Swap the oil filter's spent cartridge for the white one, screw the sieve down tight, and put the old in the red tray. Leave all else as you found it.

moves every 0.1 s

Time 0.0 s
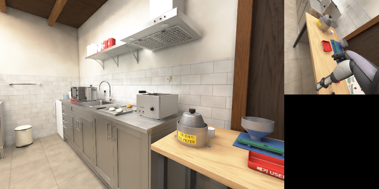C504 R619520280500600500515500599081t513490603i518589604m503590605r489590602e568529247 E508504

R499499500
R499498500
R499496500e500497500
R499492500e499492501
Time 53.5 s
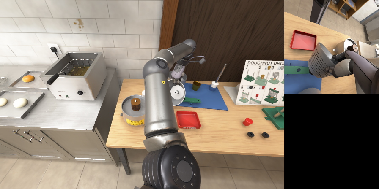C545 R553611390527593526432537437000t513534604i523544605m506545606r491536546e511559337 E439545

R537498467496523503500i494489495
R537498467496523503500e521496498
R536498468497523502500e522496499
R537498467497523502500t504524487i498486493
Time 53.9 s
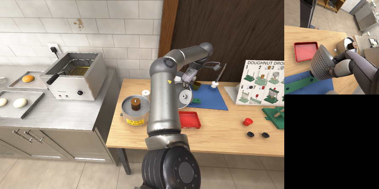C545 R567611378529595513415532458000t512535603i517545605m506544606r491536546e517557337 E439545

R537498467497523501500
R537498467497523500500i500484492
R536498468497523499500
R536498468497523499500
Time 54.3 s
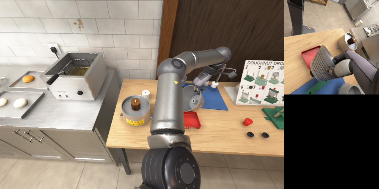C545 R579611367531595502407531480000t513534603i517545605m506544605r491536546e523558336 E439545

R536498468497523498500
R536499467497523498500
R537499468497523497500
R536500468497523496500t501524488
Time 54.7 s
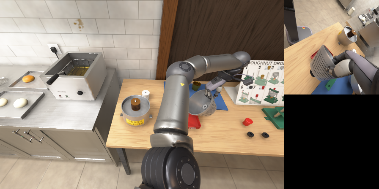C545 R590611358532595492405532501000t513534603i517545605m506543605r491536546e531560336 E439545

R536500468498523496500
R536502468498523495500
R536504468498523494500
R536506468498522494500
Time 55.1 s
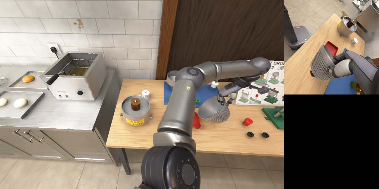C545 R604612346533592480411538527000t513534603i517545605m506543605r491536546e539564334 E439545

R534510470498522493500
R531513472498522492500
R525518477498522491500
R519521482498522491500
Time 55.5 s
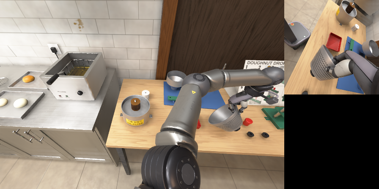C545 R614617337534589469424546547000t513534603i517545605m506543605r491536546e545569332 E439545

R511522490498521491500
R505520495498520490500
R501515499497517491500
R498510500496514492500
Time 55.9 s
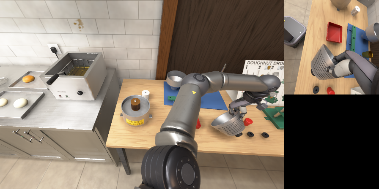C545 R617624335535584459441554560000t513534603i517545605m506543605r491536546e545569332 E439545

R498504501497509495500
R498501500
Rt500524488
hold
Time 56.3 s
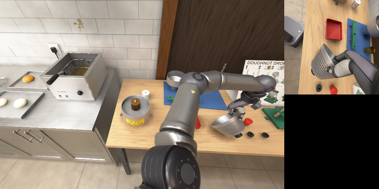C545 R617625335535582455447557562000t513534604i517545605m506543605r491536546e543569333 E439545

hold
hold
hold
R497498500
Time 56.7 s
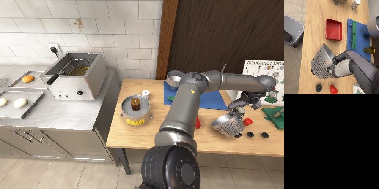C545 R617625335535582455446557562000t512534604i517544605m506543605r491536546e543569333 E439545

R496498501e499496500
Re499496500
hold
hold
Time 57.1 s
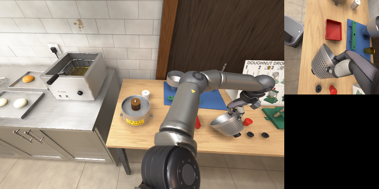C545 R616625336535582455446557562000t512534604i517544605m506543605r491536546e543568333 E439545

R499499499
hold
R498500499499500499500
R497504500497501498500
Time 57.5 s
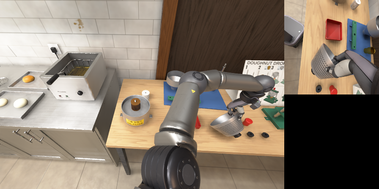C545 R616625336535582455446557562000t512534604i517544605m506543605r491536546e543568333 E439545

R497506501496501497500
R496508502495502497500
R497506502496501497500
R496505502497501498500
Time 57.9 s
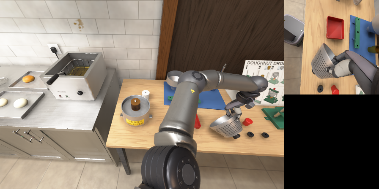C545 R615628336537578450449562560000t512534604i517544605m506543605r491536546e542568333 E439545

R497503502t499514495i500491496m498490495
Rt500501500i500499500m500499500
Rt500499500i500501500m501501500
Rt501498499i499503500m502502499
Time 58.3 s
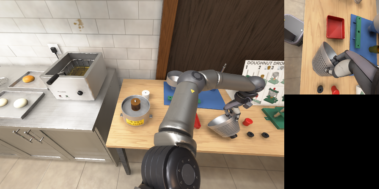C545 R615629337538578449450563559001t512532604i518546605m505546606r491536546e541568334 E439545

Rt500497500i499504500m501503499
Rt500493500i500507500m500509499r500499502
Rt500489500i501511500m500514499r500498505
Rt500491500i502509500m500511500r501498506
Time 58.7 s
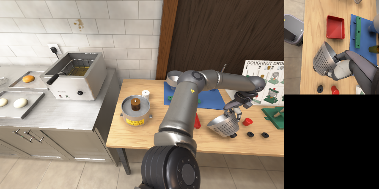C545 R615629337538578449450563559019t512524604i518555605m506556605r491535550e541568334 E439545

Rm500505500r501498505
Rr500499504
Ri501501500r500500503
hold
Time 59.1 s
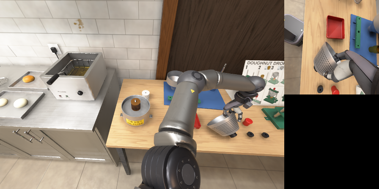C545 R615629337538578449450563559026t512520604i520558605m506559605r492534555e541568334 E439545

hold
hold
R496499503
R494497506t501495500i500505500m500505500
R491493511t501491500i500509500m500509500
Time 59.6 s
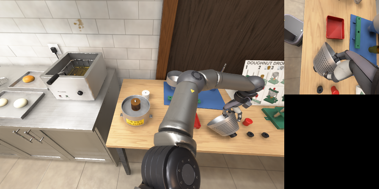C545 R615629337538578449450563559026t512520604i520559605m506559605r492534555e541567334 E439545

R489489514t500496500i500504500m500504500
R487482517t500490500i500509500m500509500
R487477517501501500500i500508500m500507500
R490475512508506500500i500507500
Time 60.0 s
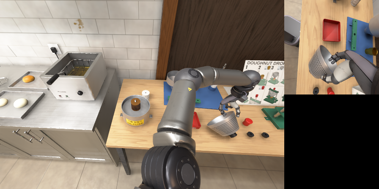C545 R611624343538578449450563560047t513510604i520570606m506569605r492534555e538565335 E439545

R495476504516512501500
R502475495522517501500t500498500e500487497
R507474488525520502500
R513477480525521503500
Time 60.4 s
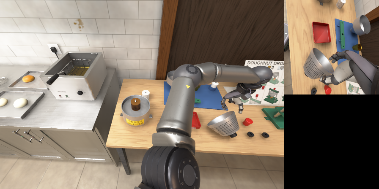C545 R611616343530587461460548578054t513506604i520572605m506572605r492534555e537561334 E439545

R518483473524522504500
R522490468522522506500e528519492
R524495465521523507500e534531490
R525498464521523508500e537539487
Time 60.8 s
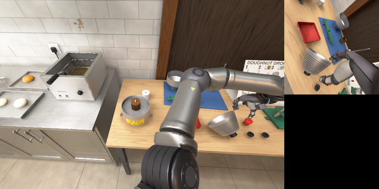C545 R616612336518596477478527594054t513506604i520572605m506572605r492534555e545565332 E439545

R525500464520523508500
R523506466520523509500
R521514468519524510500
R517523474518524512500e526523480
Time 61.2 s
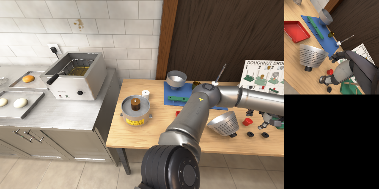C545 R624614325503600499505501600054t513506604i520572605m506572605r492534555e556578326 E439545

R513530479517524513500e521516483
R509534486517524515500e515511486
R505535490516524516500
R503534494515523517500
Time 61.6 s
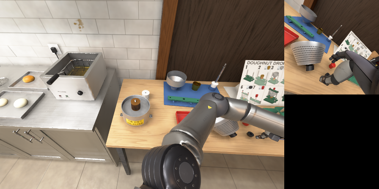C545 R628625320489598519533485593054t513506604i520572605m506572605r492534555e562582321 E439545

R501533496514522518500
R500531497513522519500
R500529498512522520500
R499526499511521522500
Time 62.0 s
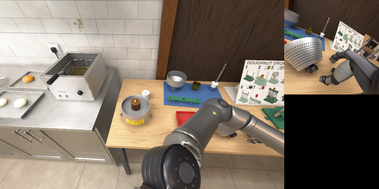C545 R628635319476589538559482579054t513506604i520572605m506572605r492534555e564586318 E439545

R499524499510520523500
R499522499510519524500
R500520498510518523500
R500517498511514521500
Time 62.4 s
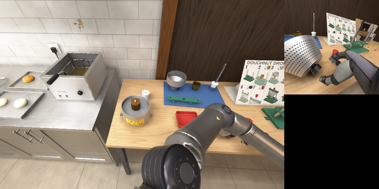C545 R628642320465578552576491564054t513506604i520572605m506572605r492534555e566590314 E439545

R499515498512509519500
R499512499515504516500
R499510499516502514500
R500507498517500513500
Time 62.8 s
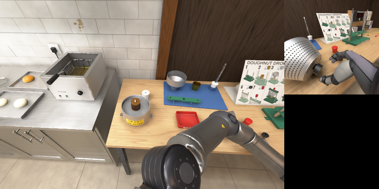C545 R628647320456561566583499555054t513506604i520572605m506572605r492534555e570594308 E439545

R499505498516500511500
R499503499512500508500
hold
hold
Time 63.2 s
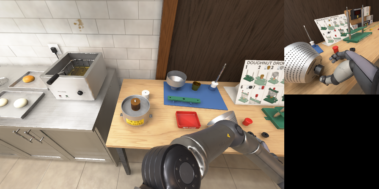C545 R628648320450543575583500555054t513506604i520572605m506572605r492534555e572598302 E439545

R499499500501500500500
hold
hold
hold
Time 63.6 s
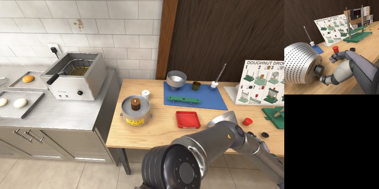C545 R628648320450542576583500555054t513506604i520572605m506572605r492534555e573598302 E439545

R493503506e496502506
R489507513e493503511
R485510520
R485511521
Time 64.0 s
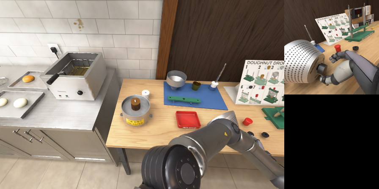C545 R625650324450542576583500555054t513506604i520572605m506572605r492534555e571598304 E439545

R486509518
R489507513
R493504508
hold
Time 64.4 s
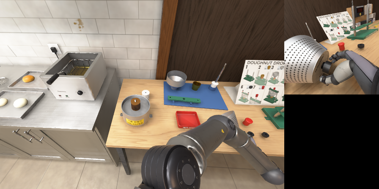C545 R622653328450542576583500555054t513506604i520572605m506572605r492534555e569598308 E439545

hold
Rt500505500i500496500m500496500
Rt500513500i500488500m500488500
Rt500513500
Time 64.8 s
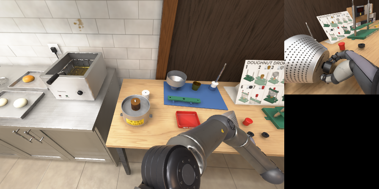C545 R622653329450542576583500555040t513513604i520565606m506565605r492534555e569598308 E439545

Rt500512500i500488500m500488500
Rt500510500i500494500m500495500
Rt500502499i500497499m500498499
Rt501515496i499492497m499494497r500500498
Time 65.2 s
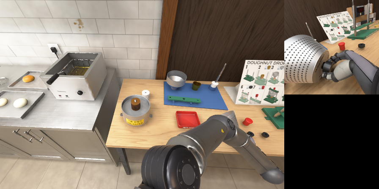C545 R622653329450542576583500555032t513516605i520561606m506560605r492534555e569598308 E439545

Rt502526491i498486496m499488495
Rt503530490i498485496m499487495r500500497
Rt503530490i498483496m499486495
Rr500500498
Rr500500498
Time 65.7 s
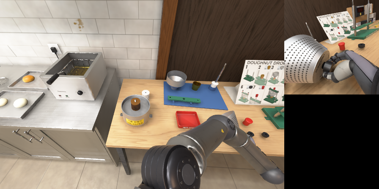C545 R622653329450542576583500555029t512518604i520560605m504559605r492534552e569598308 E439545

Rt504530489r500500498
hold
Rr500500498
R498497500499500499500
R497493501496500497500
R496488504492499495500r500501498
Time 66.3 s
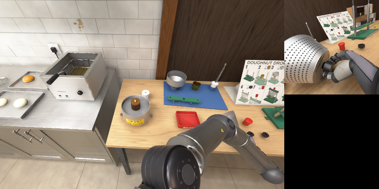C545 R622653329450542575583500555029t512518604i520560605m504559605r492534549e568597309 E439545

R495482506488499492500
R493478509485500490500
R491474511482500488500
R489472513481500487500i498483495r500501500
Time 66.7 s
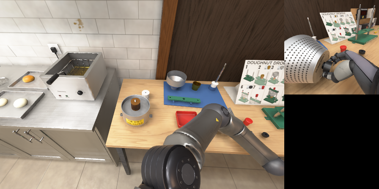C545 R621647331455559567583500555029t512518604i520560605m504559605r492535547e564590318 E439545

R488473514479500486500
R488474516479499486500
R488475517479498486500
R489476518479497486500
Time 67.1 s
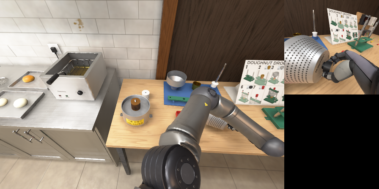C545 R618640335464577553583500555029t512518604i520560605m504559605r492536547e553579328 E439545

R490477517479496485500
R492479516480495485500e466474516
R494479514480493485500e470476512
R495481512481492485500e472482510
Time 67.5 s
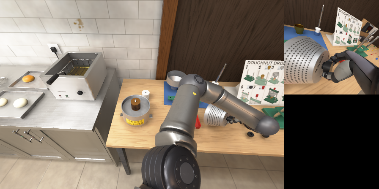C545 R616634340478593529580500560029t512518604i520560605m504559605r492536547e542570334 E439545

R497482511481491484500e474485508
R498484510482491484500
R498486509482490484500
R498488508483490484500
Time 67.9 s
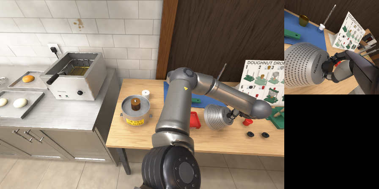C545 R616629343493600507573500568028t512518604i520560605m504558604r492536547e534566336 E439545

R498491507484489483500
R498493506484489483500
R497496505485489482500
R497499504485489482500
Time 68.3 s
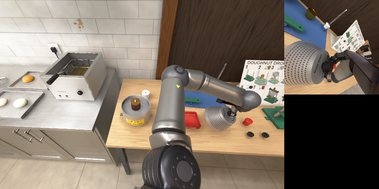C545 R616627344513599489564500576028t512518604i520560605m504558604r492536547e526565338 E439545

R496502504486490481500t503529489m501488496
R495504503487490481500
R494506503487490481500
R494508502488491481500
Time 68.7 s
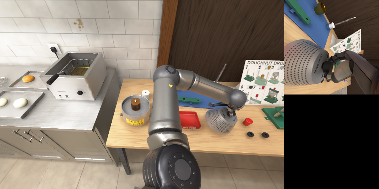C545 R616628345535591477555500583028t512519604i520560605m505558605r492536547e519566339 E439545

R495509502489491481500
R495510501490493482500
R496510501491494484500
R496509500492495487500
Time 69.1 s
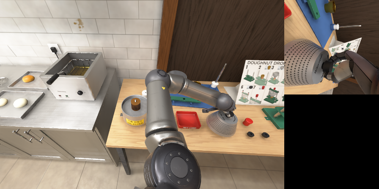C545 R616631346553580471548499588028t512519604i520560605m505558605r492536547e512571340 E439545

R497507500494497490500
R498505500496498493500
hold
R499500499
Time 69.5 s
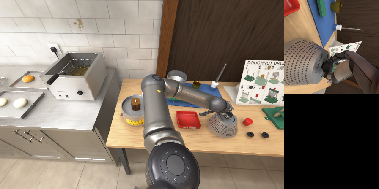C545 R615633346563571468545500589028t512519604i520560605m505559605r492536547e509576340 E439545

hold
hold
hold
hold
